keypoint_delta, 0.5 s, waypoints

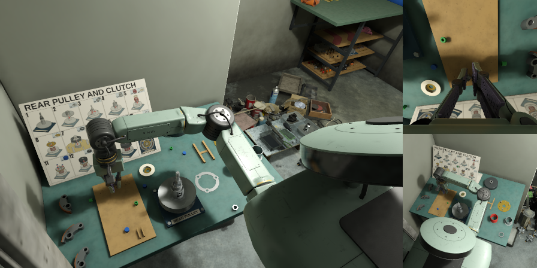R -240 789 523, 0 100 0, -95 0 -31, 10. Base. Camera 1699, 5 71 71, 100 -7 0

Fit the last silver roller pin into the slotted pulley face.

R564472509492500476507500522
